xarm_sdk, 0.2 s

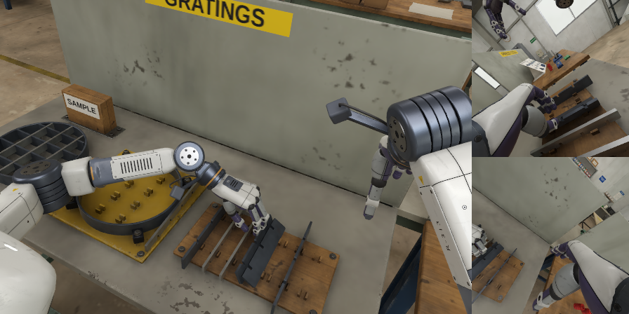R 556 -285 336, 0 0 -100, 100 0 0, 96, tips 15 -12 123, 21 106 124, 4 106 125, -13 107 122, -28 104 102. L 580 -69 79, 1 -40 -92, -4 91 -40, 15, tips 15 -32 124, 24 -62 126, 7 -62 125, -10 -40 66, -21 -39 59. Camera 56 -243 734, 71 31 -63, 45 -89 7
right.set_servo_cartesian([556.3, -284.6, 335.8, -180.0, 0.0, 90.0])
right.set_gripper_position(850)
right.move_thumb(14.9, -12.0, 123.1)
right.move_index(21.1, 105.6, 124.2)
right.move_middle(3.9, 106.3, 125.3)
right.move_ring(-12.6, 106.7, 121.6)
right.move_little(-28.1, 104.4, 102.2)
left.set_servo_cartesian([580.4, -68.6, 78.6, -156.2, -0.5, -178.0])
left.set_gripper_position(137)
left.move_thumb(14.8, -31.5, 124.1)
left.move_index(23.8, -61.9, 125.9)
left.move_middle(6.6, -62.1, 125.5)
left.move_ring(-9.7, -40.4, 65.6)
left.move_little(-21.4, -39.0, 59.4)

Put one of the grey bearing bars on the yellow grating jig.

right.set_servo_cartesian([556.0, -284.6, 336.0, -179.9, 0.0, 90.0])
left.set_servo_cartesian([580.3, -68.8, 69.7, -155.3, -0.2, -180.0])
left.set_gripper_position(141)
left.move_thumb(14.8, -31.3, 124.2)
left.move_index(23.7, -62.0, 125.9)
left.move_middle(6.6, -62.2, 125.5)
left.move_ring(-9.8, -40.4, 65.8)
left.move_little(-20.6, -38.7, 59.0)
